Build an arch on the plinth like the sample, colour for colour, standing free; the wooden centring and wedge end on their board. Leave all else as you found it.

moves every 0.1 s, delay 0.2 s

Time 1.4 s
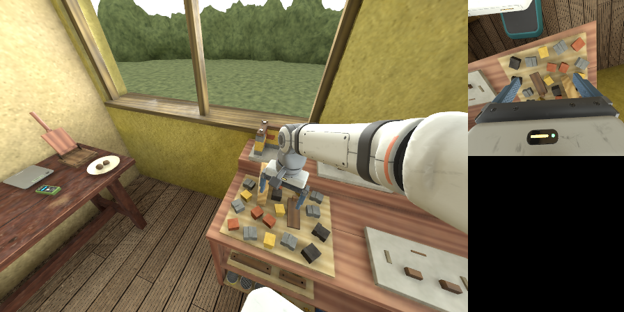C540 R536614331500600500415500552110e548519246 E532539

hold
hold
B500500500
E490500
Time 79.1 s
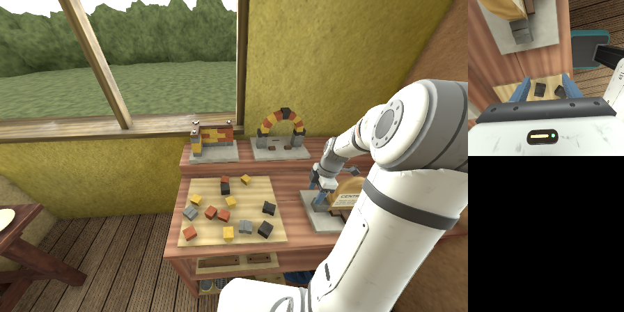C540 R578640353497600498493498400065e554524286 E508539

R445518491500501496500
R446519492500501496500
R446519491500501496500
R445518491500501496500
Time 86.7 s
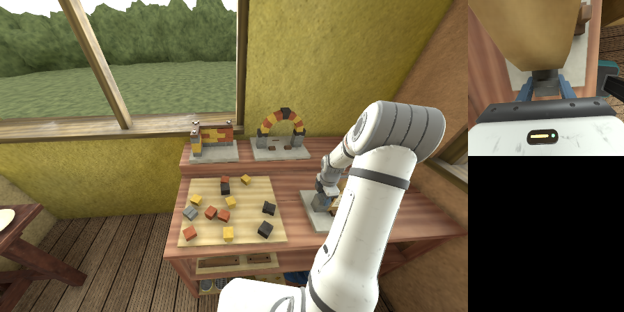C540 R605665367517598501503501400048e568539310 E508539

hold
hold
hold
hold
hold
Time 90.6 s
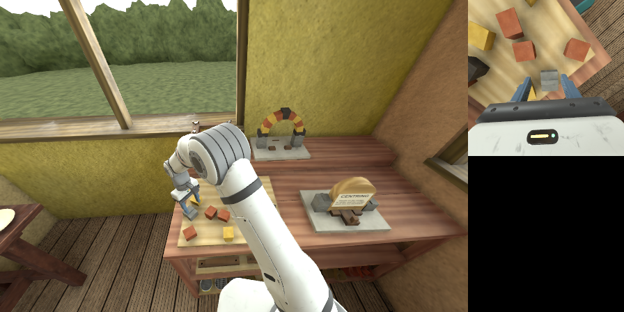C540 R450666357514599490442500419061e493550310 E508539

hold
R500501500
hold
hold
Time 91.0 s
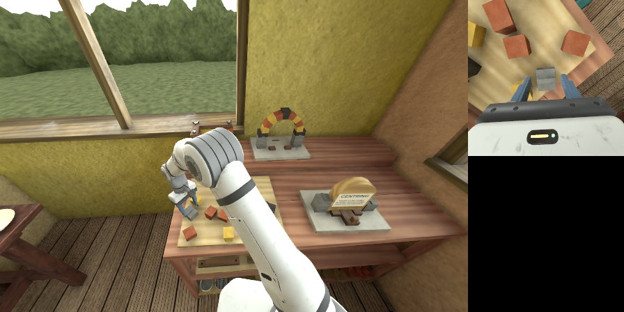C540 R448670357514598490441500419061e490553312 E508539

R500507500
R500514500500500501500
R500521500
R500523501500501500500
R500521500
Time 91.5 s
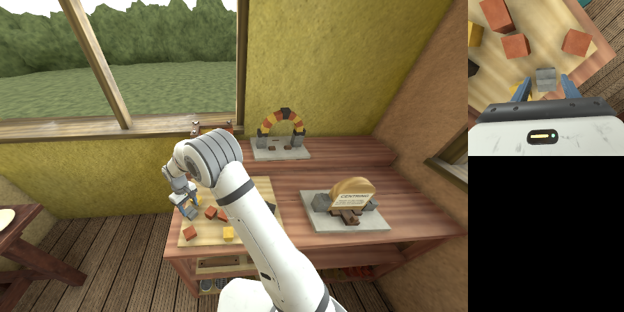C540 R448672357514599490441500419061e489554313 E508539

R500516500500500500482
R500509500
hold
R500501500
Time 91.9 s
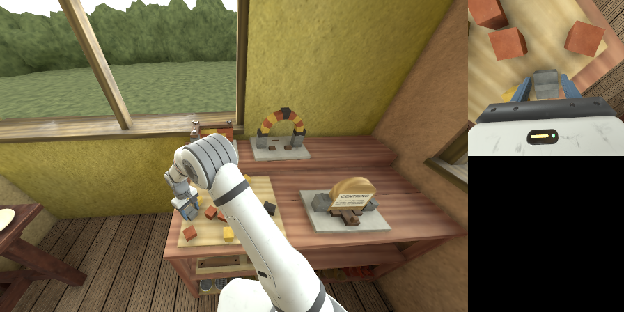C540 R448681357514599490440500420061e487559315 E508539

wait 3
R500500500500500500492
hold
hold
R500493500
R500485500501501500500
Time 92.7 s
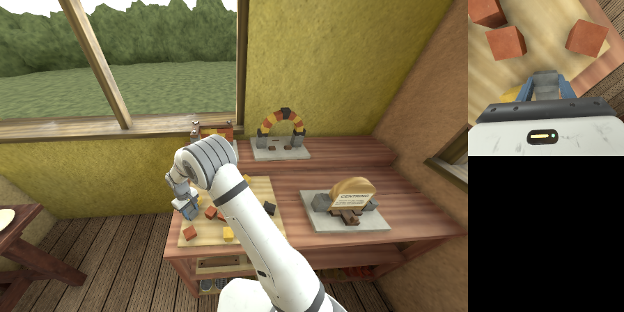C540 R448682358513599490441500420048e486560316 E508539

R502470500501503500500
R508458500501505500500
R523451504502511501500
R540452507502516501500
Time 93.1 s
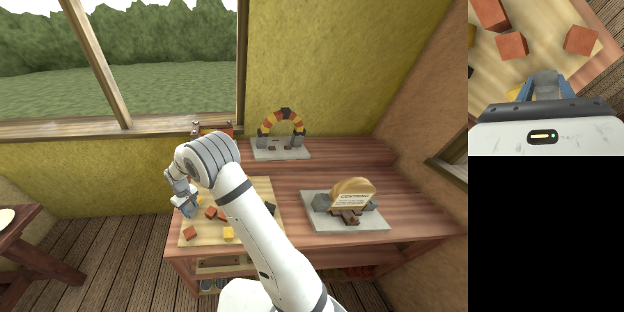C540 R449674358513599490439500421048e488556314 E508539

R554460509502519500500
R561468510503519500500
R565476510503519500500
R567479510502519500500
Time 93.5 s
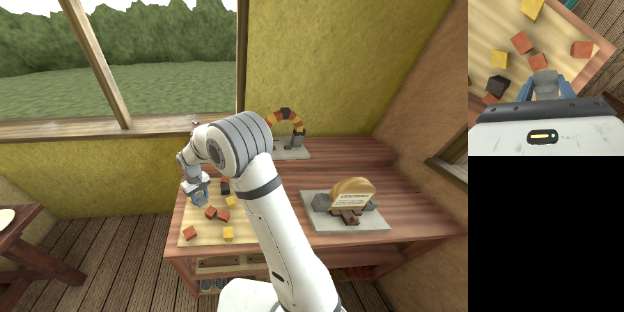C540 R466657360510599491423502436048e502543308 E508539

R568482511502519500500
R567483511502519500500
R568484511502519500500
R568484511502520501500
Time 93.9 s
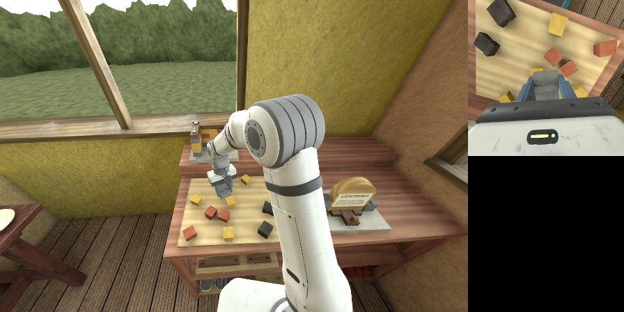C540 R493649365507599492409503459048e518534304 E508539

R568484511502520501500
R568483511502519500500
R568483511501519500500
R568483512501519500500
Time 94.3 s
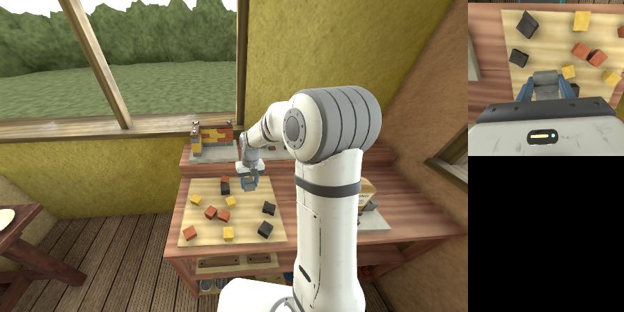C540 R520642369503600493401502486048e532529300 E508539

R569484512501519501500
R569483511501519501500
R568483512501520501500
R568484512501520500500
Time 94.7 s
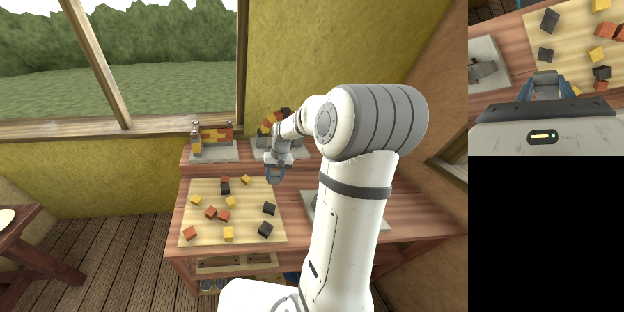C540 R550635374499600494401500516048e545528298 E508539

R568484512500519500500
R569484511500519501500
R569485510500519501500
R569487509500519501500
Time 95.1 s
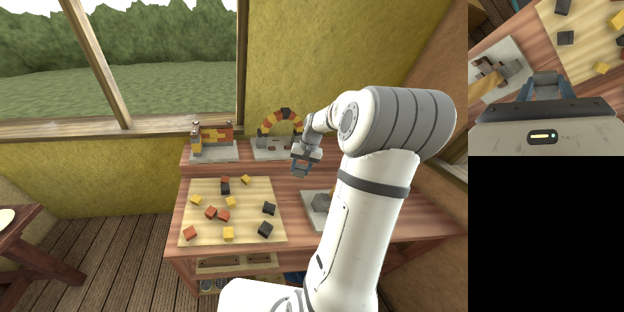C540 R574629378496600495408499539048e553529300 E508539

R569488508500519501500
R570490507500520501500
R570492504500520501500
R570494502499519501500
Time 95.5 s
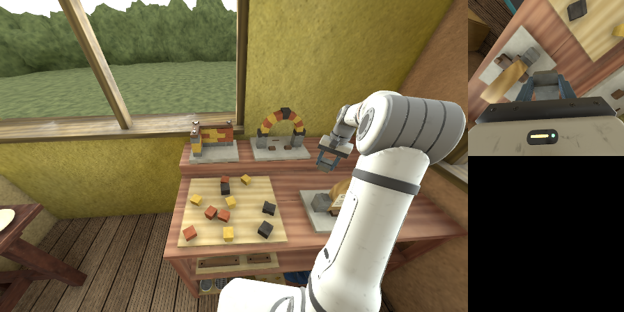C540 R605623382492600496424497565048e569536306 E508539

R570497499499519501500
R570502497499519501500
R568508492499519502500
R566514487499519502500
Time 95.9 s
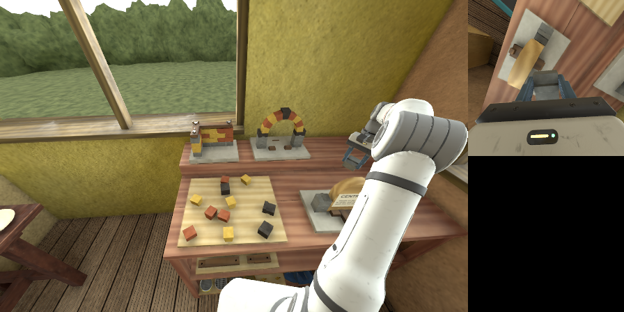C540 R634622382489599497444496583048e584546311 E508539

R563523482498519502500
R557532479498519501500
R543545478498519501500
R528553480498519501500
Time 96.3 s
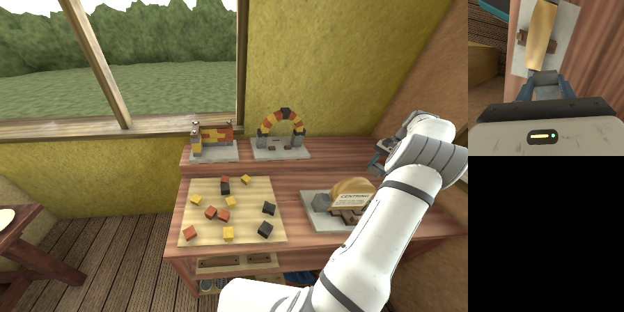C540 R656629377486599498465497594048e597557312 E508539

R509555486498517502500
R495549493499514501500
R489534497499509501500
R490519498499505500500
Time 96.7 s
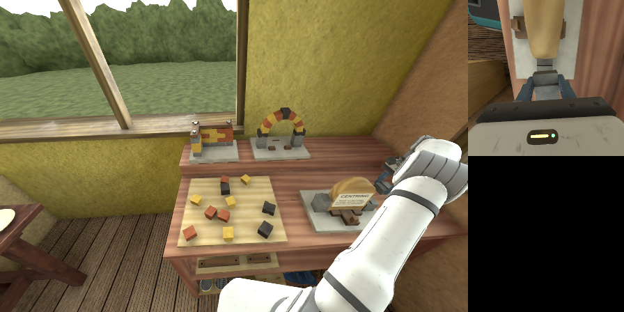C540 R666650370483599499490499599048e607568312 E508539

R495508499
R497503500500501500500
R499500500
hold
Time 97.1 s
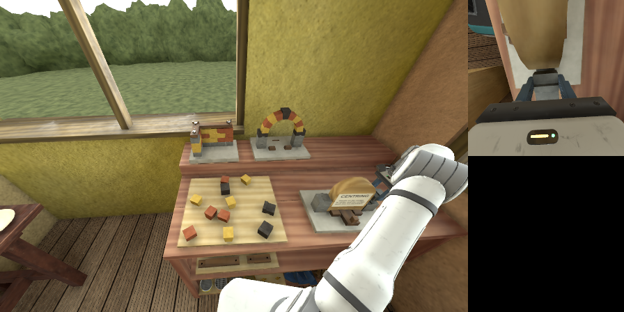C540 R663658369483599499496500600048e607568312 E508539

hold
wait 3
R498502500
R497506500
R495509500500500499500
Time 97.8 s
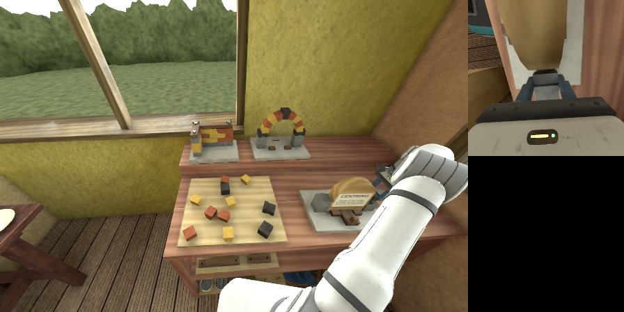C540 R663658369483598500497500600048e607568312 E508539

R495510499
R496508499500501499500
R499506500
R500506500
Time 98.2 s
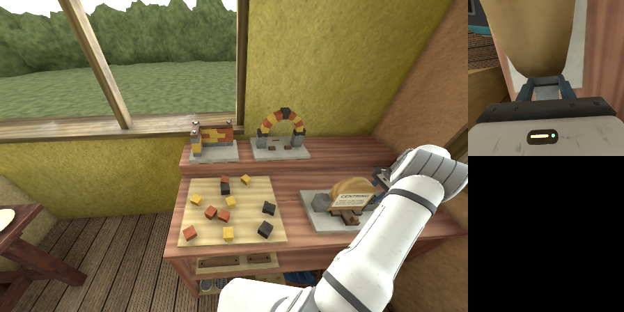C540 R661662369484599500497500600048e607568312 E508539

R500505500
R501503500
R502500500
hold
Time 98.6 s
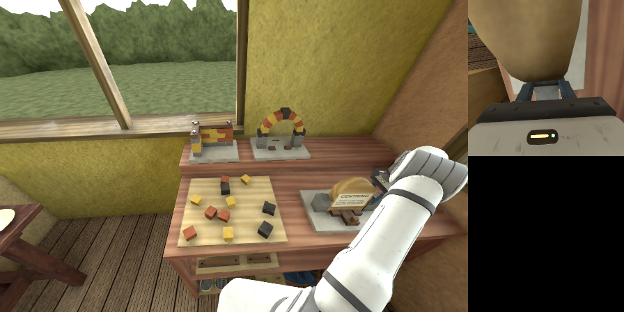C540 R661664369484599500498500600048e607569313 E508539

hold
hold
R500500499500500500517
hold
hold
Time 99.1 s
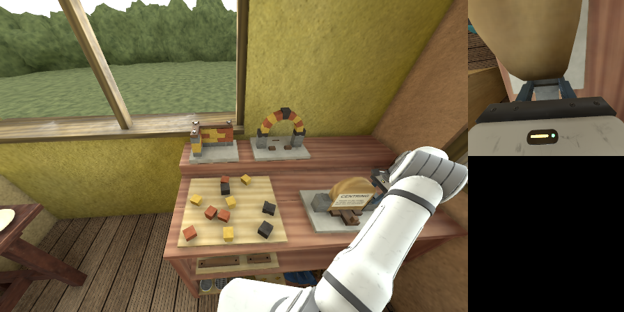C540 R661664369484599500498500600051e607569313 E508539

hold
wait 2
R500494500
R501486500500499500500
R501473501500497500500
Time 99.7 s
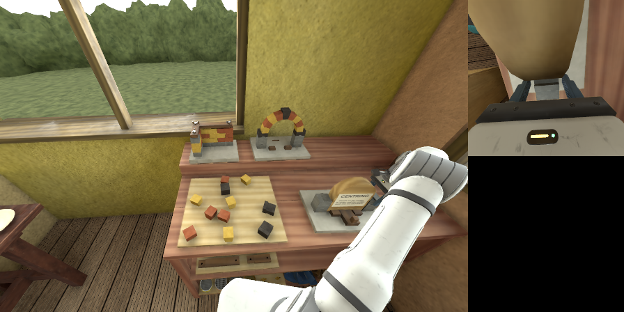C540 R661664369484599500498500600065e607569313 E508539

R500465502501494499500
R497460505502489498500
R492461508502484498500
R488463511502481498500
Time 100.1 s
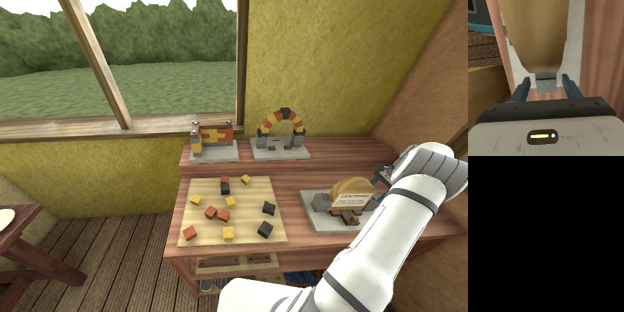C540 R661655369484599500493499600065e606565312 E508539

R485465513502480497500
R483466515502480497500
R481466515501480497500
R480469516501480498500
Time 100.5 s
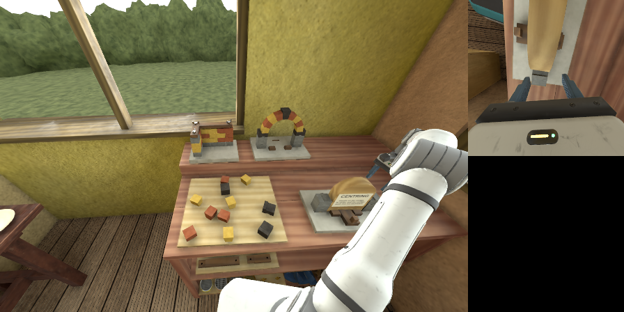C540 R657640373488599499469497595065e600559311 E508539

R478470515501480498500
R473474513501480498500
R469478511501480497500
R464485508500480497500
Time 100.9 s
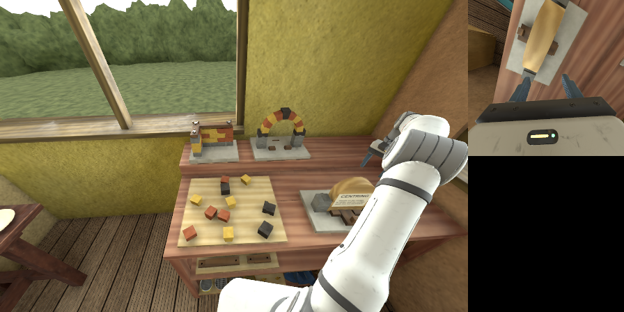C540 R648626380492600498441497581065e591552312 E508539

R462490505500480498500
R460496502500480498500
R460500499500481498500
R460504498500480498500
